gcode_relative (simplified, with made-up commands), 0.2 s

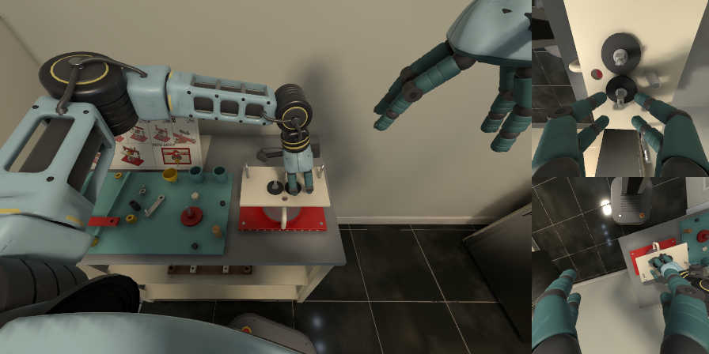R 403 -119 420, 0 0 -100, 0 100 0, 112, tips 19 -66 131, 19 66 131, -19 66 131, -19 -66 131. L 468 35 149, 3 -21 -98, 96 27 -3, 35, tips 18 26 131, 19 -25 131, -19 -24 131, -19 24 131. Base. Camera 126 23 584, 60 19 -78, 30 -95 0

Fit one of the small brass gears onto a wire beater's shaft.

T2 G91 G1 X0.1 Y-0.2 Z2.2 A0.0 B0.0 C0.0 S34.7
